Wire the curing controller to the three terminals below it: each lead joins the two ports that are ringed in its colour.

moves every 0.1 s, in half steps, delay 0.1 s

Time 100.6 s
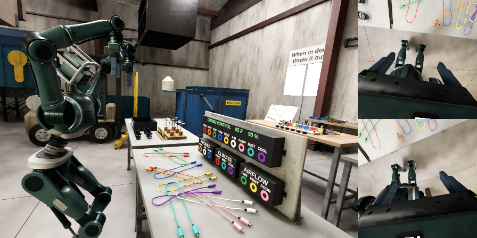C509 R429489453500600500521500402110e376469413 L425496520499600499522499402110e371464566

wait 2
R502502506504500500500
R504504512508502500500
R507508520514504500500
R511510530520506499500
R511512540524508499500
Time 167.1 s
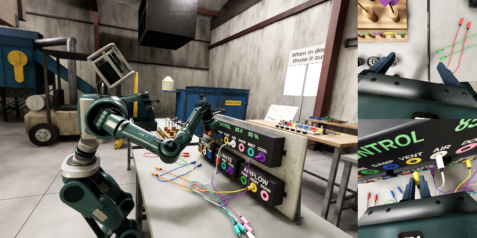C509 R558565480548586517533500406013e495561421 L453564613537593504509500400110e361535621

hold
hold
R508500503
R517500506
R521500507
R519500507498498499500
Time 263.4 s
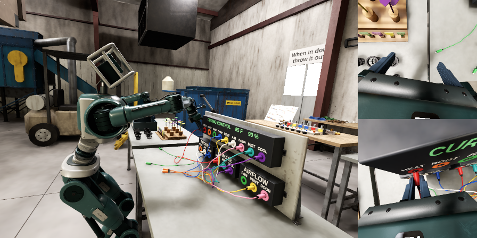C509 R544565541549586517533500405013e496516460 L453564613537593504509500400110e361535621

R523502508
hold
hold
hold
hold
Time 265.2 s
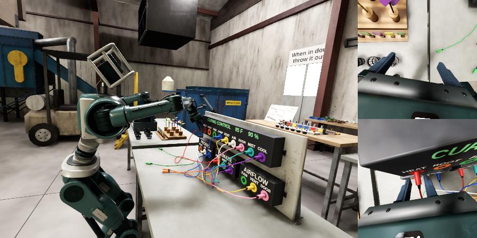C509 R545566541549585518533500406038e497516460 L453564613537593504509500400110e361535621

hold
hold
hold
R491494497
R475482491500498500500e498478482
R450468480500488500500
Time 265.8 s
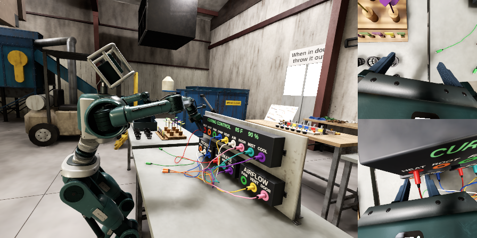C509 R543564540549585518534500406038e497515458 L453564613537593504509500400110e361535621

R424458469500472500500
R413464459500454500500
R416482456499438502500e504494399
R426502457497430501500e502512403
R434514458497426501500e500526409
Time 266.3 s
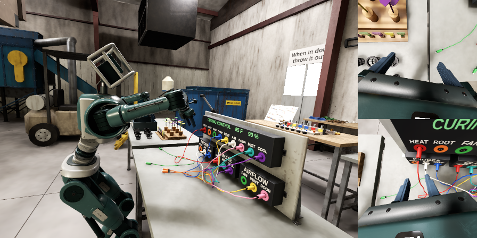C509 R523558530537585537570500429038e498511435 L453564613537593504509500400110e361535621

R440522460499426502500e498534416
R444522459500426500500
R444524459498426499500
R445524457498426499500
R448528456498426499500
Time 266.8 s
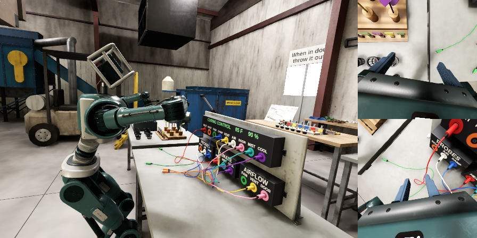C509 R507563519506586551599500488038e497521417 L453564613537593503509500400110e361535621

R452532456498428499500
R457538455498426499500
R461542454498426499500e496534482
R467548455498426499500e498530489
R472552454498426499500e501528498
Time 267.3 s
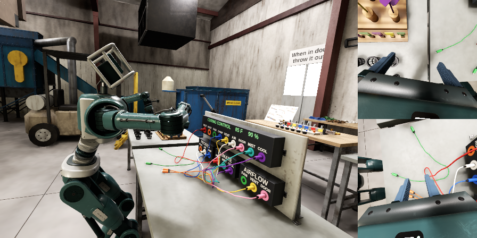C509 R497573507474586544586500551038e495531410 L453564613537593504509500400110e361535621

R474554453498426499500
R476552453498426499500
R477556452499426497500
R477560450501426498500
R478570448501432498500e502526511
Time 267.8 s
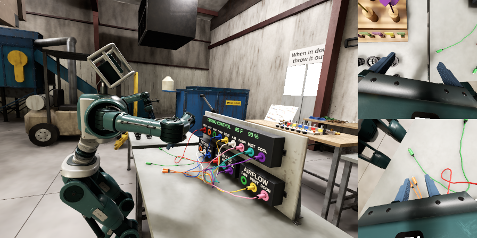C509 R490588494453586518535500594038e496539412 L453564613537593504509500400110e361535621

R482582449498440499500e501524509
R486580457498456499500
R494564470501478498500
R499540485501492498500
R500518494
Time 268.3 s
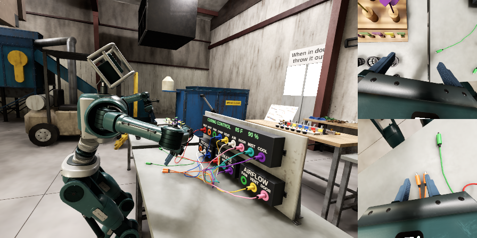C509 R487605484450587502503500600038e496545412 L453564613537593504509500400110e361534621

hold
hold
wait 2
R490516499500502500486
R482532498
R482540498500502500500
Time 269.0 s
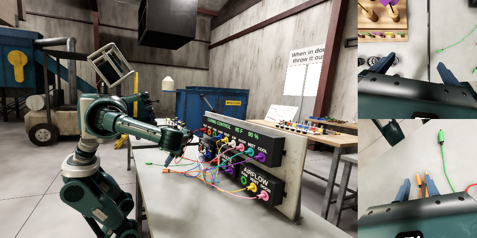C509 R486608484450587502504500600031e495547412 L453564613537593504509500400110e361534621

R490536499
R498532499
R505528498
R514516496
R519506494
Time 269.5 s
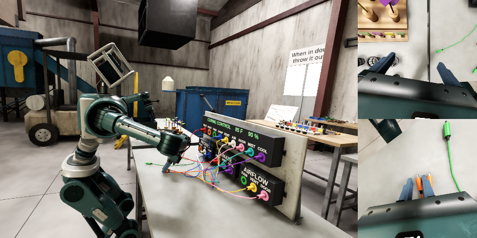C509 R485616484450587502504500600024e494550412 L453564613537593504509500400110e361534621

R515500495
hold
hold
hold
hold
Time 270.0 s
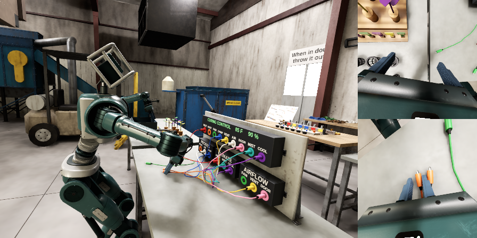C509 R487616483450587502504500600024e494550412 L453564613537593504509500400110e361534621

R500500500500500500476
hold
hold
hold
hold
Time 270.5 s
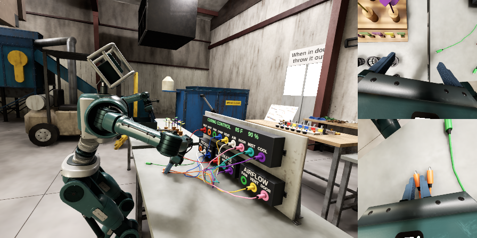C509 R487616483450587502504500600013e494550412 L453564613537593504509500400110e361534621

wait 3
R502480507500510500500e501488496
R503458516500522500500e501476490
R508430526500538500500
R511414534500552500500
R520412541502562501500
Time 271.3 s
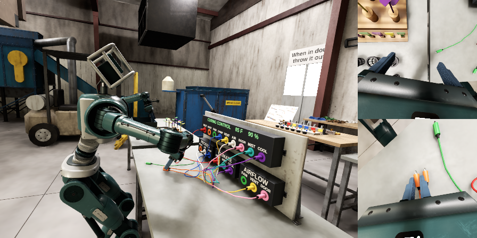C509 R488606487452587512524500597013e494545409 L453564613537593504509500400110e361535621

R523424542502568501500
R527436539501570503500e493472483
R529446538501570503500e495470485
R532454537502570501500
R534458535500570500500
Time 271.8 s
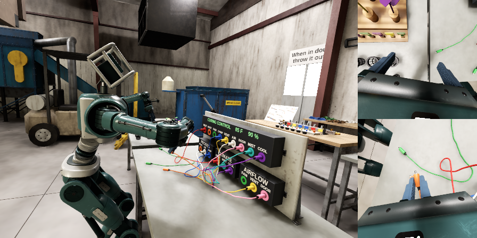C509 R495588497467587538576500565013e493538404 L453564613537593504509500400110e361535621

R535456534500570500500
R535458534502570501500
R537460532501570503500e505470510
R540460531499570502500e509464518
R542462530500570500500e510464525
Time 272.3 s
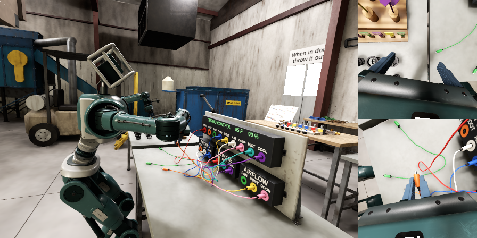C509 R504578506496587550600500508013e494530406 L453564613537593504509500400110e361534621

R543466528500570500500e512468532
R546468525501570503500e514472539
R549470524501570503500e515470548
R551472522502570501500e514466556
R553472523500572500500
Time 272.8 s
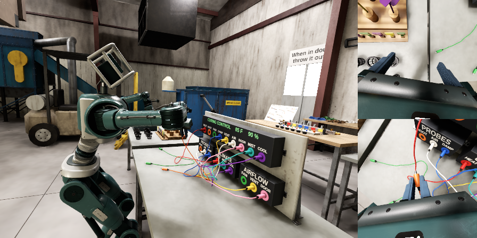C509 R517569513526587542585500447013e497522417 L453564613537593504509500400110e361535621

R562474524500572500500
R571480527500568500500
R584490532500558500500
R589500536502546501500
R573508528502528501500e503502563
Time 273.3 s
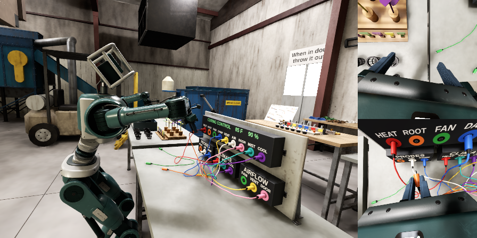C509 R535564521545587520542499409013e500518438 L453564613537593504509500400110e361535621

R549508517500514500500
R525502509
hold
hold
hold
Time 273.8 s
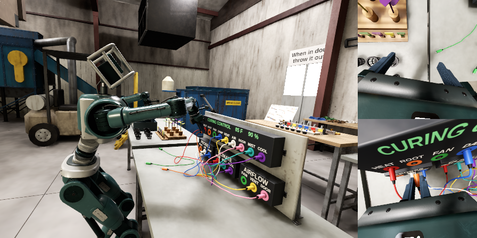C509 R544565524547587516533500405013e500518443 L453564613537593504509500400110e361535621

R500502500
hold
hold
hold
R514500503
R527500507502500501500
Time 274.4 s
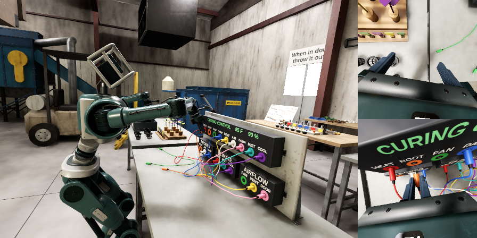C509 R545566524547587516533500406013e500519443 L453564613537593504509500400110e361535621

R529502508
R523502506
R519498507
R521498505
R521498505
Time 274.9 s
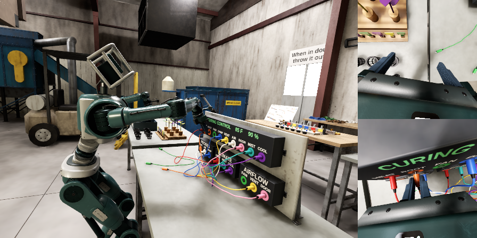C509 R550566526545588516533500406013e500520447 L453564613537593504509500400110e361535621

R523500506
R523500506
hold
hold
R506500500
R499502497
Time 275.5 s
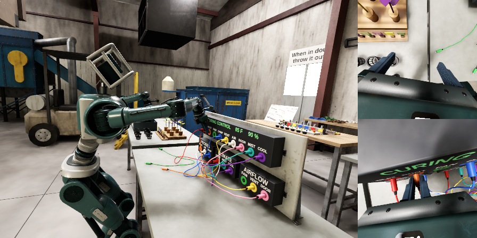C509 R551566527545588516533500406013e500520448 L453564613538593504509500400110e361535621

hold
hold
R498500499
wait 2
R498502499500500500525
hold
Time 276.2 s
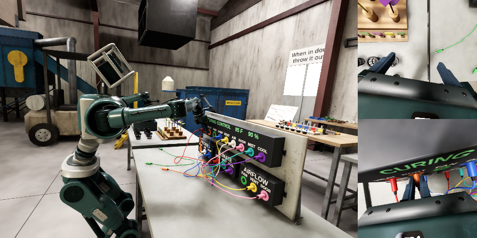C509 R551566527547587517533501406013e500520447 L453564613537593504509500400110e361535621

hold
hold
hold
hold
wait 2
R491494497
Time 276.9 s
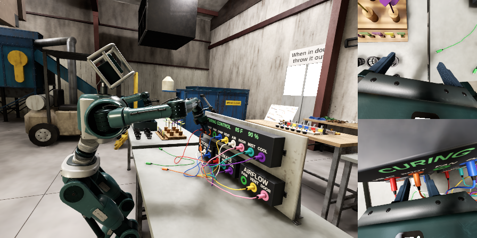C509 R551566526547587517533501406038e500520446 L453564613537593504509500400110e361535621

R477482492500496500500
R454470486500490500500e496476463
R429460479500480500500
R413466476498464499500
R407482474498446499500
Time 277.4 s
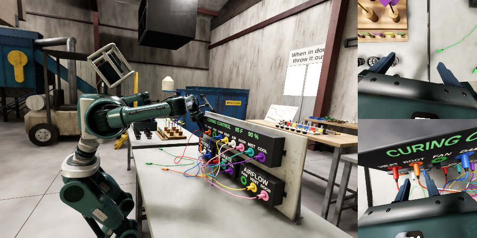C509 R539559523545587522543501410038e499516436 L453564613537593504509500400110e361535621

R415500476500436500500
R425514478500432500500e491520429
R433522480500430500500e490522439
R436524482498430499500
R439524481498432499500
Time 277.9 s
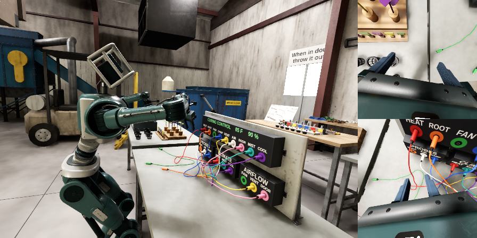C509 R519561517526587543586500448038e497521418 L453564613537593503509500400110e361535621

R437526480499432502500
R440528479499430502500
R445532476500430500500
R452538474499432497500
R456542474501432498500e495524485
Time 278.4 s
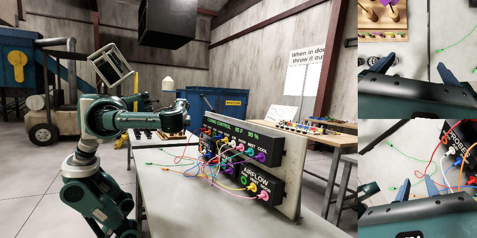C509 R503568511496587550600500508038e495530409 L453564613537593504509500400110e361535621

R461544473500432500500e498526493
R466548469498432499500e501528498
R469552468498430499500
R469556468500430500500
R471558467500432500500
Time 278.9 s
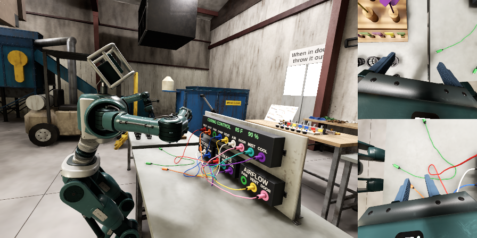C509 R494581503468587538576500565038e495538409 L453564613537593504509500400110e361535621

R472564465501432498500
R474572465501436498500
R475582468501446498500e502528513
R481578476498462499500
R488560485498482499500
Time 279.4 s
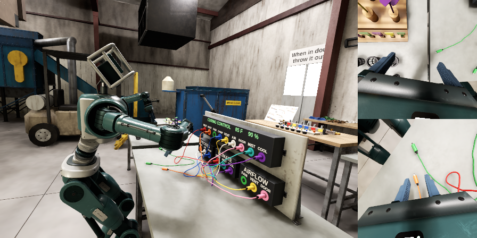C509 R487599494452586516531500595038e496546413 L453564613537593504509500400110e361534621

R494536492
R497514497
R500502500
hold
hold
hold
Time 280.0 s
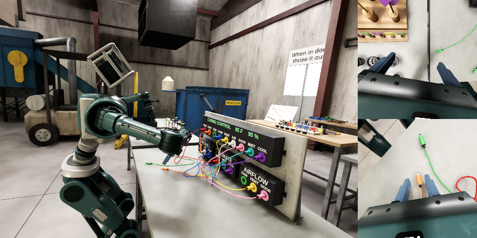C509 R486606493452587513527500596038e495548413 L453564613537593504509500400110e361534621

R502516501
R503534503
R501540503
R501536503
R502532501
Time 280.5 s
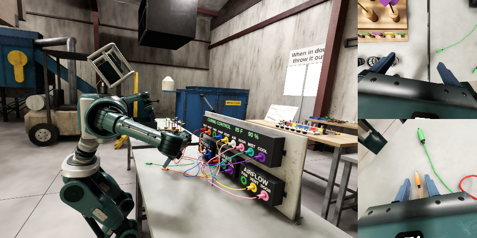C509 R486613493452587513527500596038e495551414 L453564613537593504509500400110e361534621

R500528500
R500516500
R500506500
hold
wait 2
R500500500500498500462
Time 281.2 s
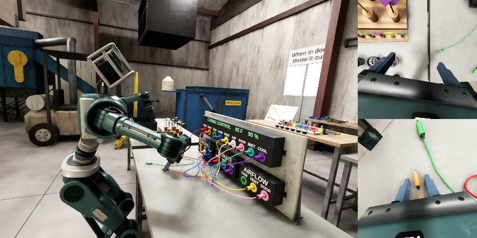C509 R486617493452587513527500596038e495553414 L453564613537593504509500400110e361534621

hold
hold
hold
hold
hold
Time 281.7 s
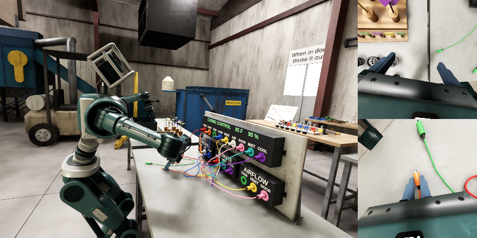C509 R486617493452587513526500597014e495553415 L453564613537593504509500400110e361534621

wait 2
R501480504502510501500
R503458510502522501500e500476483
R508436520500538500500
R510426531500550500500
R514430543500560500500
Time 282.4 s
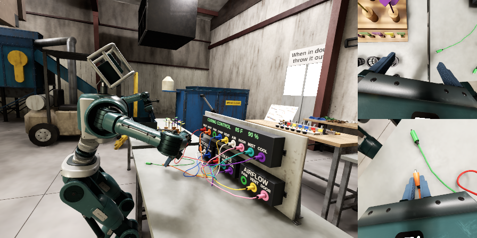C509 R487607496455587522545500590014e495548411 L453564613537593504509500400110e361535621

R516444550502566501500
R517462555501568503500
R518474557501568503500e507484511
R517482559500568500500e510482519
R517488559500568500500e512486526
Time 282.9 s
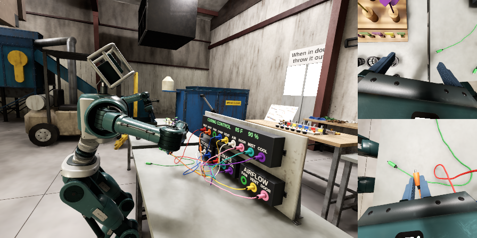C509 R491596510476587544587500549014e496543412 L453564613537593504509500400110e361535621

R518492557502568501500e513490534
R521492556501570503500e515490541
R519494553501570503500
R519498553499568502500
R524502553500568500500
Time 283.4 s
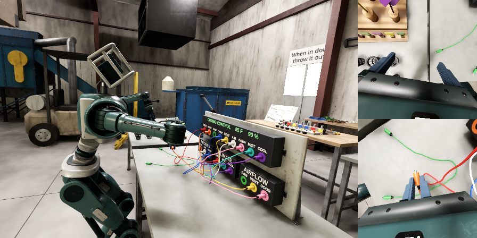C509 R496594524505587549599500490014e500541425 L453564613537593504509500400110e361535621

R526504552500570500500
R528508548502570501500
R533510545502570501500
R544514539501570503500e498506584
R556518534499570502500
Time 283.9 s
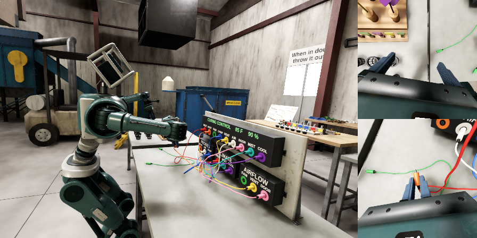C509 R504596537534587537575499434014e501544446 L453564613537593504509500400110e361535621

R576522531499564502500
R591526530500558500500
R599524526502542501500
R593520524502524501500
R574516518500510500500
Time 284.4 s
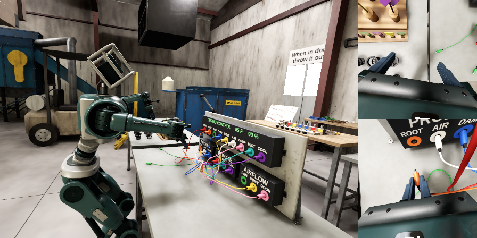C509 R526601546547587517535499406014e497547463 L453564613537593504509500400110e361535621

R549512511e492500523
R525504507e496494511
R510500501
hold
hold
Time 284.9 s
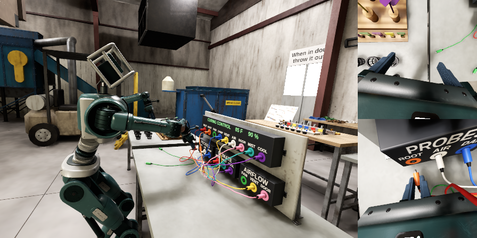C509 R535603548547587516533499406014e496547466 L453564613537593504509500400110e361534621

hold
R511498506501500503500
R521496512
R523496512
R520498509
R519500507
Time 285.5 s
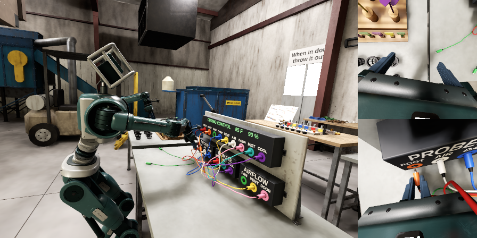C509 R538603550546587516533500406014e495547469 L453564613537593504509500400110e361534621

R516500508
R516498508
R514498507503500499500
R514498507
hold
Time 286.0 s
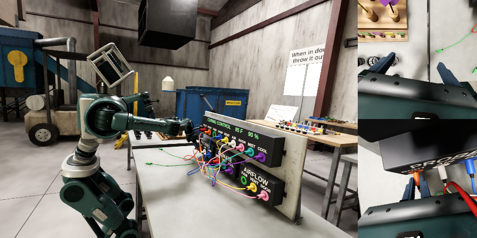C509 R541603551546588516533500406014e494547471 L453564613537593504509500400110e361534621

hold
hold
R501498503
R496498501
R494498500
hold
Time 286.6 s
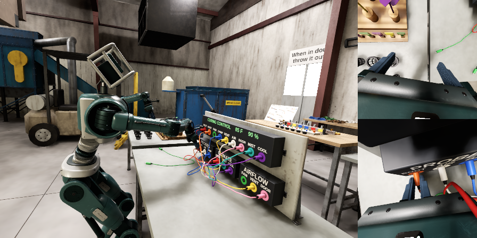C509 R541603551546587516533500406014e494547470 L453564614537593504509500400110e361534621

hold
R498498499
hold
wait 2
R500500500
hold
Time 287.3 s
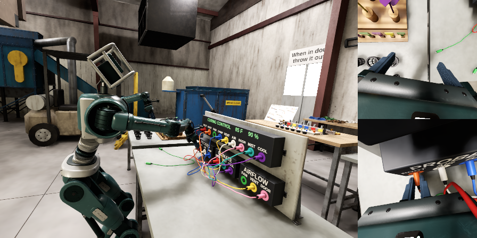C509 R541603551546587517533500406014e494547470 L453564613537593504509500400110e361534621

hold
hold
R500500500500500500524
hold
hold
hold
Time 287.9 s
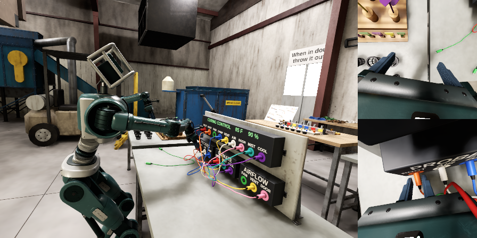C509 R541603551546587517533500406033e494547470 L453564613537593504509500400110e361534621

hold
hold
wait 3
R492488497500498500500
R482470496500494500500
R466452494500478500500
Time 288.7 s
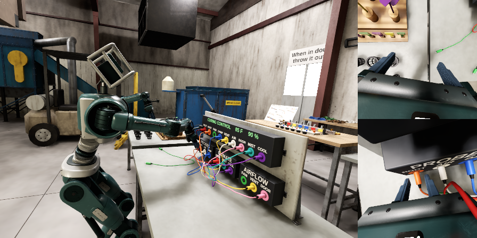C509 R540600550546587518535500406038e495546468 L453564613537593504509500400110e361534621

R446448490501458498500
R434454483501444498500
R428464481501436498500e519486422
R424476482501432498500e513490426
R423482479501430498500e508498429
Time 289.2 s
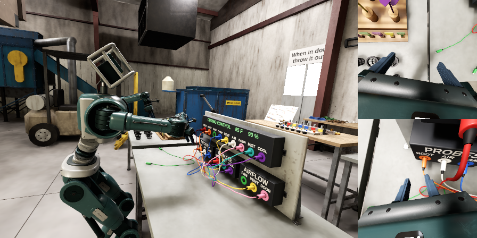C509 R523589546534586538575500434038e500542450 L453564613537593503509500400110e361535621

R423484477503430499500e505498432
R426488476503430499500
R425492471503430499500
R424494469503430499500
R423498465502430501500
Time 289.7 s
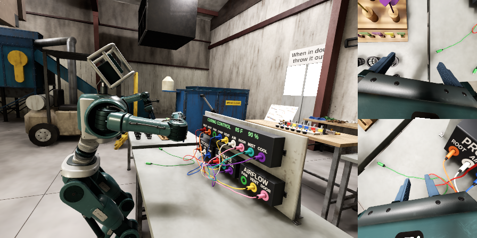C509 R504586539506584553600500490038e501543435 L453564613537593504509500400110e361535621

R424500463502430501500
R427502460502432501500
R426504457502432501500
R426504457502430501500
R426506457502430501500e496510492
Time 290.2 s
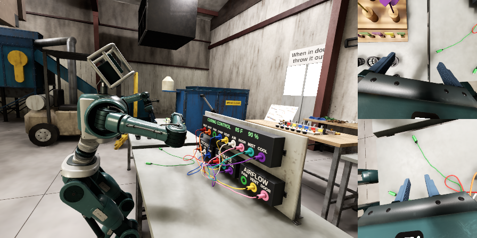C509 R484586528472583548586500550038e499547427 L453564613537593504509500400110e361535621

R431510456502430501500e498508499
R433516455501430503500
R434524453501430503500
R438530455501432503500
R441544456499438502500
